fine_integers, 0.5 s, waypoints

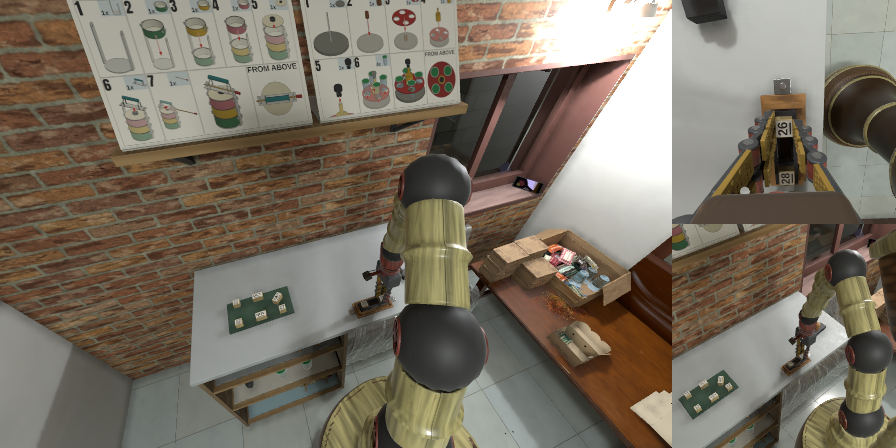R 400 -308 50, 0 0 -100, -97 25 -1, 21. Camera 45 142 953, 60 -40 -69, -55 -83 0
39987,-30760,5005,-19221,24826,-78,2115

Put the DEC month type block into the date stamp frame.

39918,-30738,5028,-19218,24818,-94,3636
